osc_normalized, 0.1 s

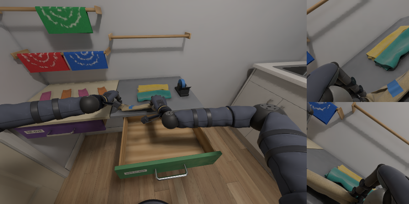R 605 5 851, 59 22 -78, 76 17 63, 1, tips 15 34 126, 24 52 126, 6 48 125, -10 42 58, -22 41 53. L 615 205 860, 40 -12 -91, -90 12 -41, 0, tips 15 -39 125, 22 -51 126, 4 -51 125, -13 -60 121, -28 -49 109. Base. Head 0 39. Camera 136 0 1256, 78 0 -63, 0 -100 0

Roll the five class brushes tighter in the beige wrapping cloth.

[0.015, -0.003, 0.011, 0.000, 0.021, 0.022, 1.00, 0.000, 0.000, 0.000, 0.000, 0.000, 0.000, 0.000, 0.000, 0.000, 0.000, 0.000, 0.006, 0.000, 0.000, 0.000, -0.017, -0.001, 0.006, -0.006, -0.029, -0.006, 1.00, 0.000, 0.000, 0.000, 0.000, 0.000, 0.000, 0.000, 0.000, 0.000, 0.000, 0.000, 0.000, 0.000, 0.000, 0.000, 0.000, 0.000, 0.000, 0.000, 0.000]
